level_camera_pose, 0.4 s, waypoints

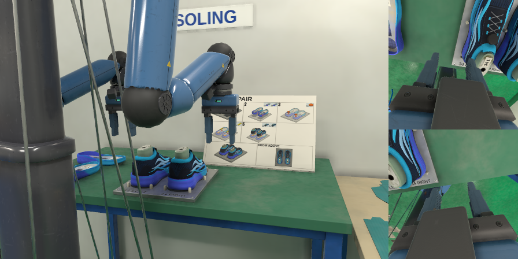R 70 178 896, 0 100 1, 96 0 -29, 54. L -235 183 1059, 1 100 0, 96 -1 -29, 54. Base. Camera 1205, 0 17 99, 100 2 0
R518545474500600501596500471054 L441546515501600500596499471054 B500500500

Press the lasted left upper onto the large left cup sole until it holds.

L431544521501600501596499471054
